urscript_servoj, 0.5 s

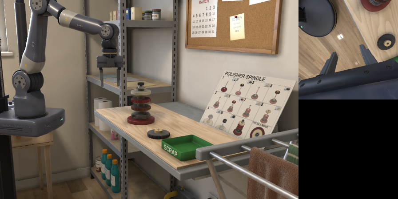R joints 4 23 82 0 75 61, 489 -31 1071, -1 -1 -100, 90 43 -1, 60. Torso joints 511. Base. Camera 950 -1282 1277, -22 95 -21, 97 22 0
servoj([0.0700, 0.4014, 1.4386, -0.0065, 1.3065, 1.0615])
rq_move(116)
set_torso([0.511])
set_base([0.000, 0.000, 0.0000])

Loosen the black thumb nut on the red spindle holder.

servoj([-0.1710, 0.5526, 1.1875, -0.0019, 1.4067, 2.0081])
set_base([0.000, 0.000, 0.0001])
